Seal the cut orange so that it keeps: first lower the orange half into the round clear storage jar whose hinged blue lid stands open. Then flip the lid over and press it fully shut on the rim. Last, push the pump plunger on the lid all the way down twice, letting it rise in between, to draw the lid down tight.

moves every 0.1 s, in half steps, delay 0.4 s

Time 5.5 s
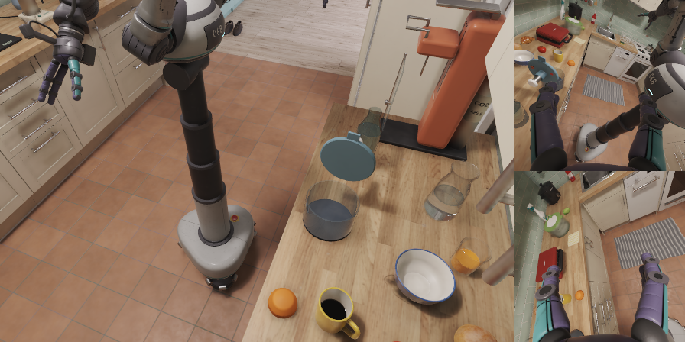C547 R418577367487563423417535543083t500450596i508549597m492549597e460539441 L535584499461535415409472531083t500550596i508451597m492451597e506568567

hold
R500502500 L500502500
R500510500e500510500 L500508500e500510500
R500520500e500522500 L500518500e500520500
R500528500e500532500 L500528500e500530500
R500536500e500538500 L500538500e500538500
R498546501e499542498 L500546500e500544500
R498554501e497542499 L498552501e501546502
R500552500e497540499 L498550501e501546502
R500544500e498540501 L500544500e500542500
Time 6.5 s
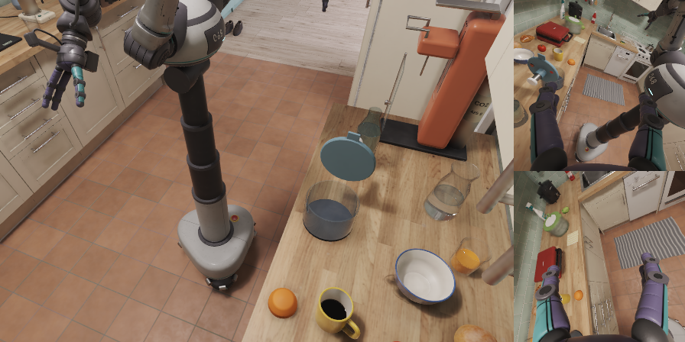C547 R418582367487563423417535543083t500450596i508549597m492549597e460545441 L535590499461535415409472531083t500550596i508451597m492451597e507574567

R500540500e500540500 L500542500e500540500
R500538500e500540500 L500538500e500540500
R498536501e500540500 L500536500e500540500
R498538501e500540500 L498538501e500540500
R500538500e500540500 L497540499e500540500
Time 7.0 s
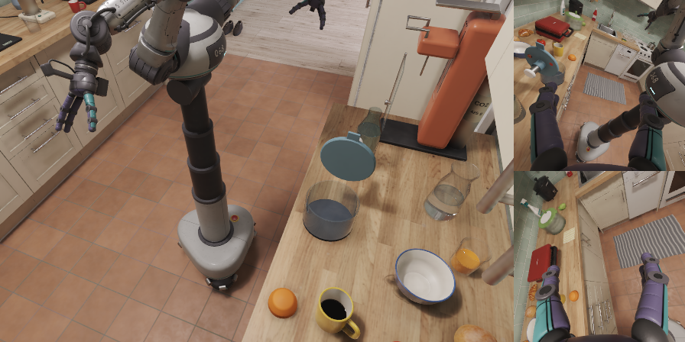C547 R418595367487563423417535543083t500450596i508549597m492549597e459556441 L535603499461535415409473531083t500550596i508451597m492451597e507586567

R499538498e500540500 L499538498e500538500
R499540498e500540500 L500540500e500540500
R500540500e500542500 L500540500e500540500
R500542500e500542500 L500542500e500542500
R500542500e500542500 L500542500e500542500
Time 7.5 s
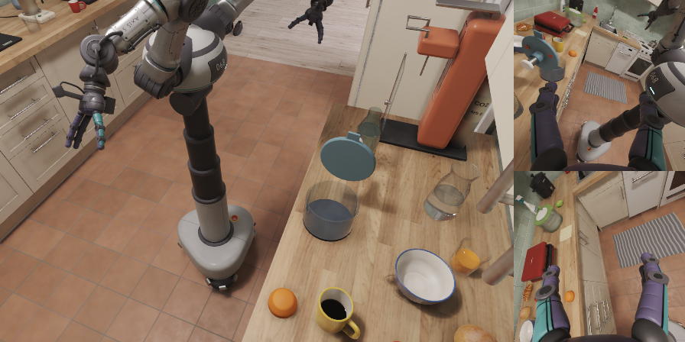C547 R418606367487563423417535543083t500450596i508549597m492549597e459567441 L535613499461535415409472531083t500550596i508451597m492451597e507597567

R498540501e500542500 L500538500e500542500
R498542501e500542500 L498540501e500542500
R500542500e500542500 L498542501e500542500
R500540500e500542500 L500542500e500542500
R500540500e500542500 L500540500e500542500
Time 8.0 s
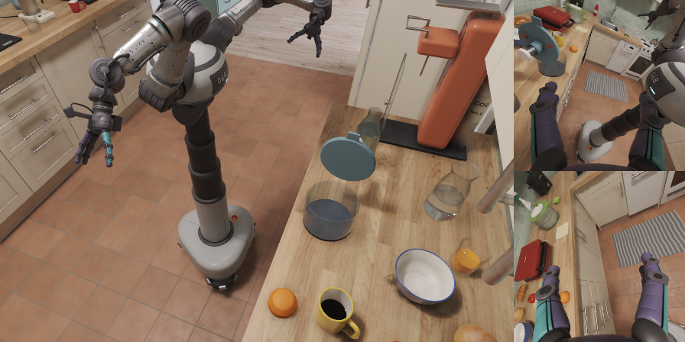C547 R418617367487563423417535543083t500450596i508549597m492549597e459578441 L535625499461535415409472531083t500550596i508451597m492451597e507608567

R500540500e500542500 L500540500e500540500
R500540500e500542500 L500540500e500540500
R500538500e500542500 L500538500e500540500
R500532500e503542501 L500532500e500538500
R498524501e503538501 L500522500e499532498
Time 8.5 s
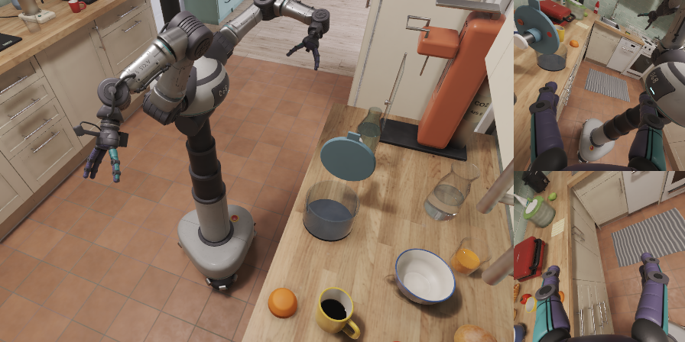C547 R418628367487563423417535543083t500450596i508549597m492549597e459590441 L535636499461535415409472531083t500550596i508451597m492451597e507619567

R498514501e502522499 L500514500
Re500506500
hold
hold
hold
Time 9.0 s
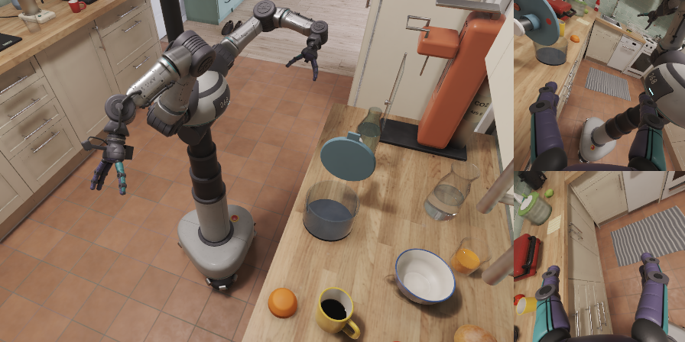C547 R418637367487563423417535543083t500450596i508549597m492549597e460599441 L535644499461535415409472531083t500550596i508451597m492451597e507628567

R503502497501498502500
R513506485505494506500
R528514470509486516500e507506482
R545524454513476525500e508508473
R565536440516468530500e510514463
R587550431517460534500e515520454
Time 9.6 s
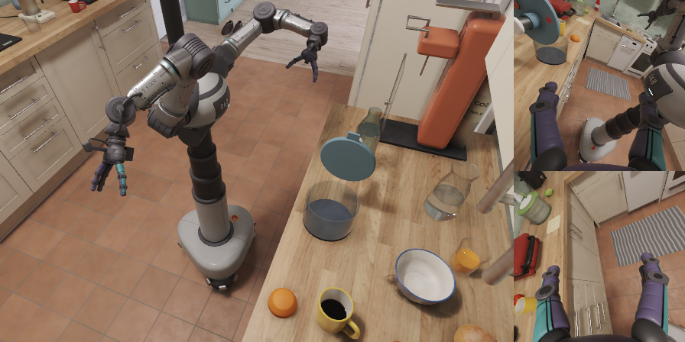C547 R419637367487563423416534542083t500450596i508549597m492549597e460600440 L535644499461535415409472531083t500550596i508451597m492451597e507628567

R608564428518452536500e515524450
R627578431516446532500e513528446
R642590441515442524500e513534446
R654594458512442517500e511538447
R659590473508444508500e509538450
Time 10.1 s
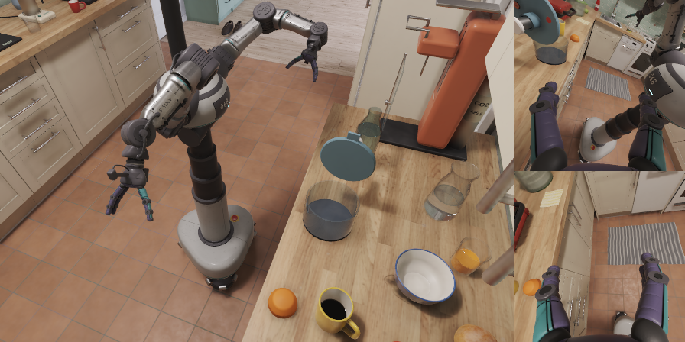C547 R436647352490570430402505519083t500450596i508549597m492549597e464604429 L535644499461535415409472531083t500550596i508451597m492451597e507628567

R655578488504448498500e504536455 L498498501
R642564500502454490500e501534458
R625548506501462487500e499532463
R604532508498472486500e498528470 L500500500
R580518508498480486500
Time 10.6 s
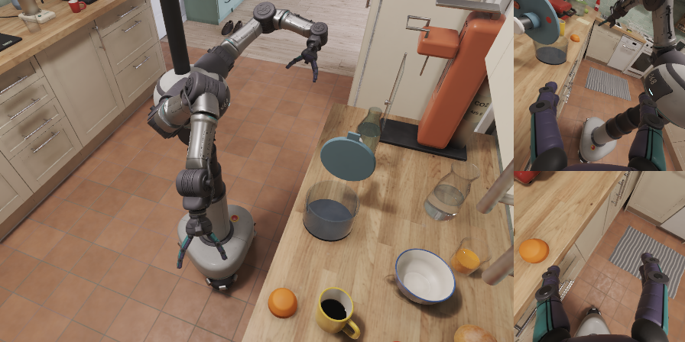C547 R476671340512577438406489467083t500450596i508549597m492549597e467614416 L535644499461535415409472531083t500550596i508451597m492451597e506628567

R553508507499486487500
R528502503499492492500
R509500500
hold
hold
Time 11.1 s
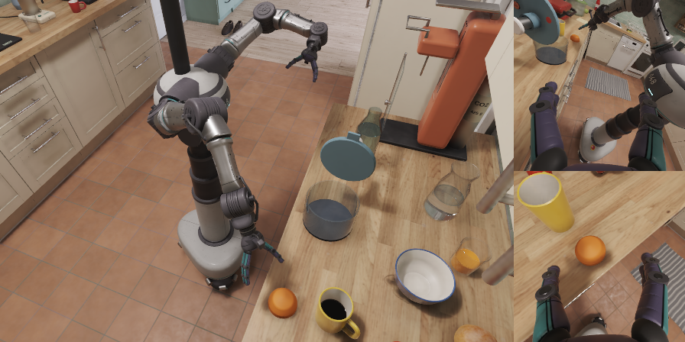C547 R505681342537574445418498442083t500450596i508549597m492549597e467621409 L535644499461535415409472531083t500550596i508451597m492451597e506628567

R503510497t500502500i500498500m500498500
R507524490t500504501i500497501m500497501
R512540484t500513504i500490503m500490503
R516552477t500501500i500499500m500499500
R519562474t500507501i500495501m500495501
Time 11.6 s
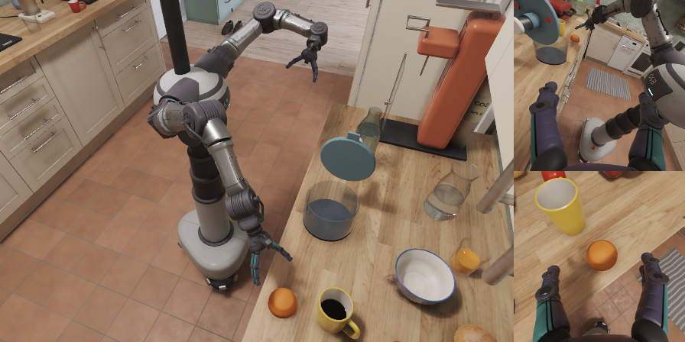C547 R507681342541573445420500441083t500450596i508549597m492549597e467622408 L535644499461535415409472531083t500550596i508451597m492451597e506628567

R520564471t500495497i500504498m500504498
R518554477t500502500i500499500m500499500
R513542481t500495498i500503498m500503498
R509530485i500502499m500502499
R507522490
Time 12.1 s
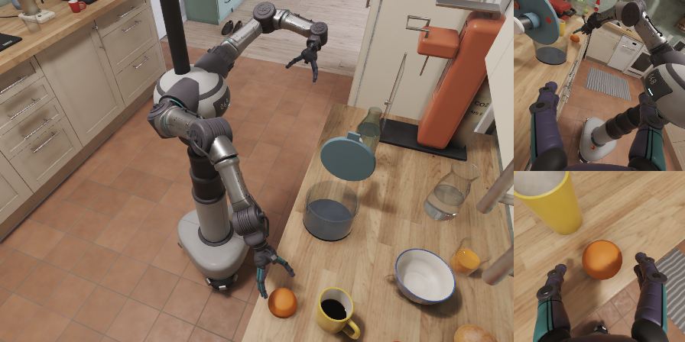C547 R512694337540573445420500441073t500458598i508543598m492543598e471639403 L535644499461535415409472531083t500550596i508451597m492451597e506628567

hold
Rt500499500
R500500500
R500500500
hold
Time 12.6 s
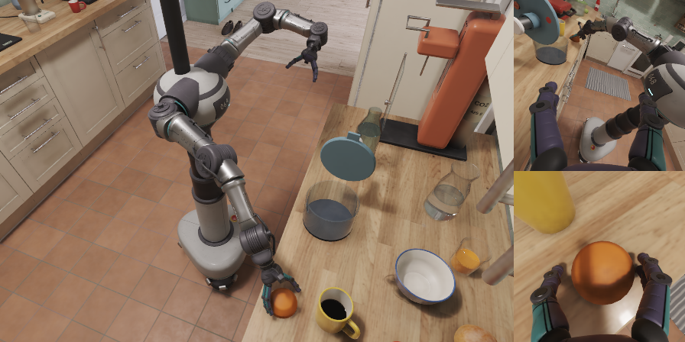C547 R515704333540573445420500441081t500454596i508546597m492546597e472651401 L535644499461535415409472531083t500550596i508451597m492451597e506628567

Rt500502500i500498500m500498500
Rt500506500i500495500m500495500
Rt500509500i500492500m500492500
Rt500510500i500490500m500490500
Rt500509500i500489500m500489500
Rt500504500i500496500m500498500
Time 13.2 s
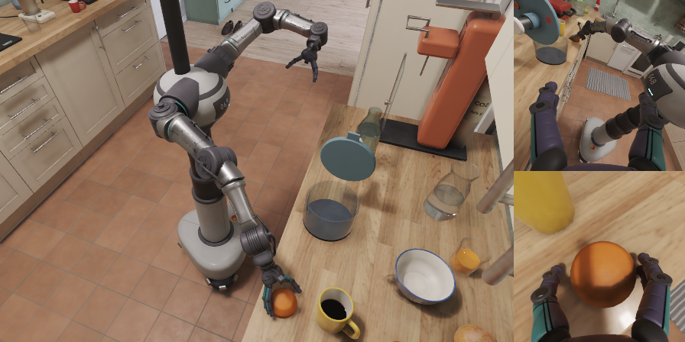C547 R515704333541573445420500441077t500455596i508544597m492544597e472652401 L535644499461535415409472531083t500550596i508451597m492451597e506628567

Rt500499500m500498500
Rt500508502i500493501m500492501
Rt500517501i500487500m500485501
Rt500521500i500485500m500483500
R500498500t500522498i500483498m500481499
R500486500
R501468502t500522497
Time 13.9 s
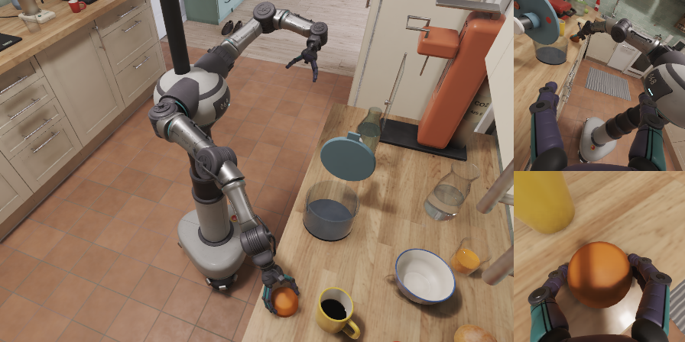C547 R515704333541573445420500441062t500462597i508534597m492537597e472652401 L535644499461535415409472531083t500550596i508451597m492451597e506628567

R506446513501494502500
R512430523503488503500
R522420534504482505500
R528414542505478506500
R532416552506476508500
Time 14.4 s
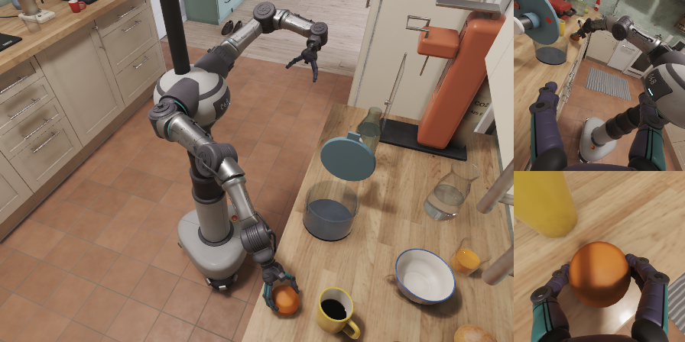C547 R515697334541573446421500439058t500464596i508532597m492535597e473646402 L535644499461535415409472531083t500550596i508451597m492451597e506628567

R538424560506474508500
R544440570505476506500
R550456578504478505500
R553476584504482505500
R554490588504484505500
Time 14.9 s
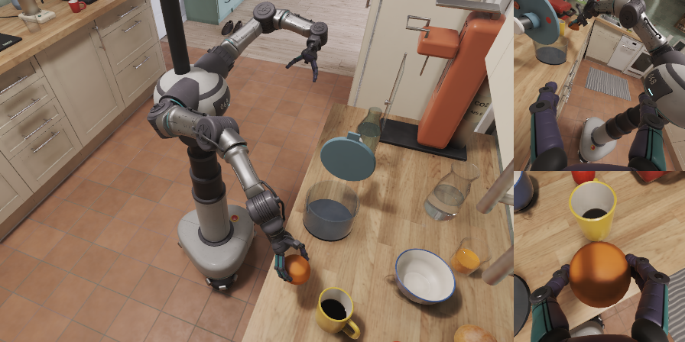C547 R523676346546578458434499425058t500464596i508532597m492535597e474630410 L535644499461535415409472531083t500550596i508451597m492451597e506628567

R556498587504484505500
R556502587504484505500
R556504587503486503500e519506538
R554502588503486503500e518508536
R548502579502486504500e518512531
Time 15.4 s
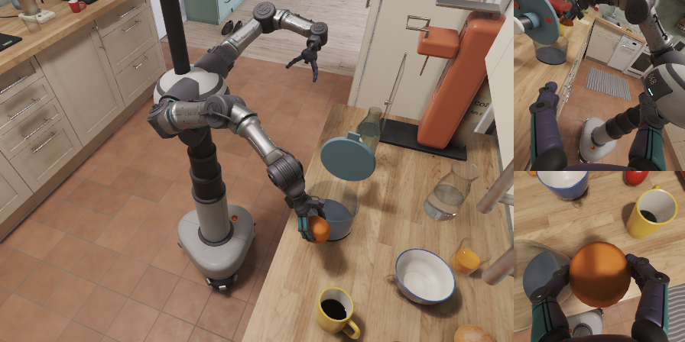C547 R537670369549582470448499414058t500464596i508532597m492535597e480625422 L535644499461535415409472531083t500550596i508451597m492451597e506628567

R543502566502488504500
R529500546503492503500
R517500529503496501500
R509500516
hold
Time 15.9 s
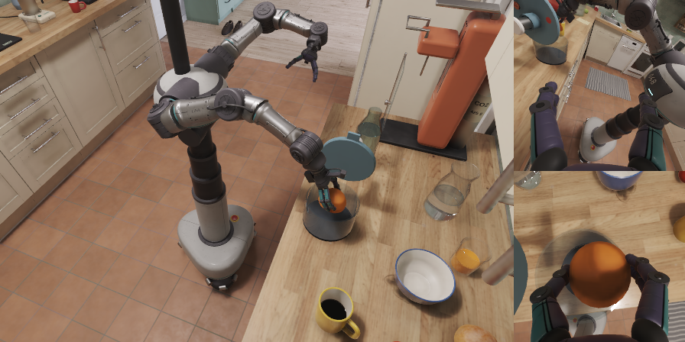C547 R551671391549584478460499408058t500464596i508532597m492535597e485628431 L535644499461535415409472531083t500550596i508451597m492451597e506628567

R501498502
R500498500
hold
hold
R499512498
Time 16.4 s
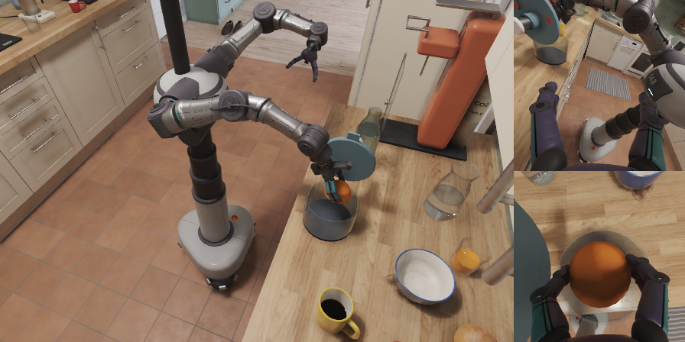C547 R554671395549585480461500408058t500464596i508532597m492535597e486630433 L535644499461535415409472531083t500550596i508451597m492451597e506628567

R501528497
R505546498
R507562497
R508574494
R508576494
R505566496
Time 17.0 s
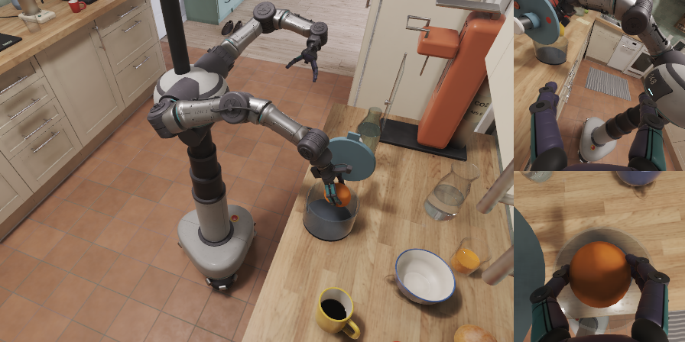C547 R555677395549585480461500408058t500464596i508532597m492535597e487633432 L535644499461535415409472531083t500550596i508451597m492451597e506628567

R502554499
R500538500
R498526501
R496522502
R496518502
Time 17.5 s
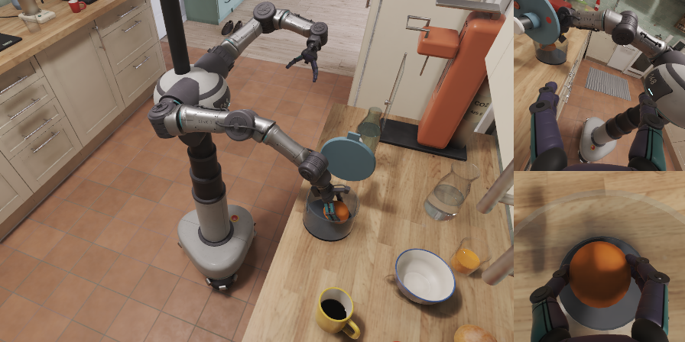C547 R556696393549585480461500408058t500464596i508532597m492535597e489645429 L535644499461535415409472531083t500550596i508451597m492451597e506628567

R498510501
hold
hold
Rt500516500i500488500m500487500
Rt500505500i500496500m500495500
